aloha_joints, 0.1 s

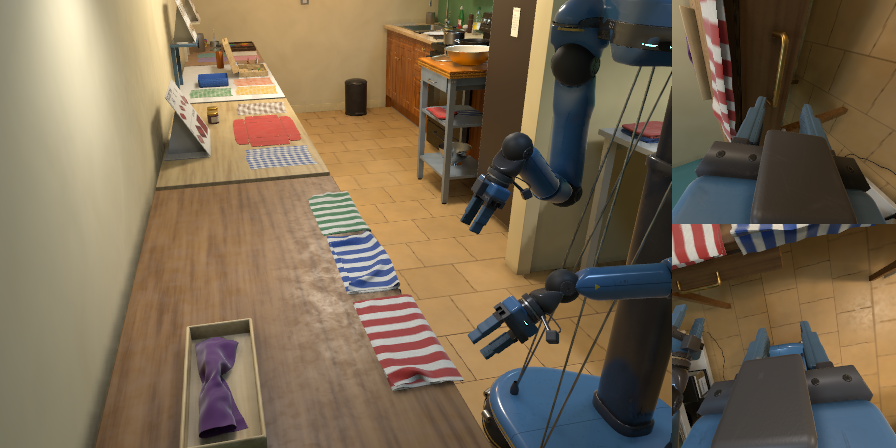R joints -28 -13 145 -13 -106 21, 376 -115 918, 47 0 -88, 0 -100 0, 46. L joints -15 -23 108 -23 -33 -62, 461 164 752, 82 0 -58, -58 -1 -82, 50. Torso joints 630. Base. Camera 972 1114 1540, -17 -89 -42, -98 20 -2
[-0.258, -0.403, 1.884, -0.396, -0.576, -1.077, 0.53, -0.486, -0.228, 2.524, -0.231, -1.851, 0.369, 0.49, 0.630, 0.000, 0.000, 0.000]

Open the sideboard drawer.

[-0.259, -0.361, 1.858, -0.375, -0.611, -1.100, 0.38, -0.485, -0.228, 2.523, -0.230, -1.850, 0.369, 0.49, 0.630, 0.000, 0.000, 0.000]
